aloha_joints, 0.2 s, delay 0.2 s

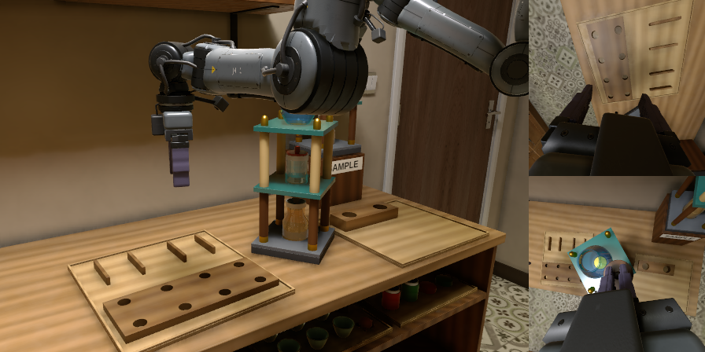R joints 0 -1 -18 124 -14 -94 13, 462 -86 1267, 48 15 -87, 31 -95 0, 12. L joints -5 5 1 101 40 -98 33, 386 333 1073, 0 0 -100, 96 -28 0, 85. Torso joints 769. Base. Camera -375 615 1292, 82 -51 -27, -53 -85 1
[-0.083, 0.091, 0.023, 1.756, 0.693, -1.710, 0.585, 0.90, -0.006, -0.019, -0.313, 2.164, -0.245, -1.641, 0.228, 0.13, 0.769, 0.000, 0.000, 0.000]

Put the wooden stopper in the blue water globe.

[-0.084, 0.090, 0.023, 1.757, 0.693, -1.710, 0.584, 0.90, 0.101, -0.138, -0.375, 2.058, -0.268, -1.684, 0.151, 0.00, 0.769, 0.000, 0.000, 0.000]
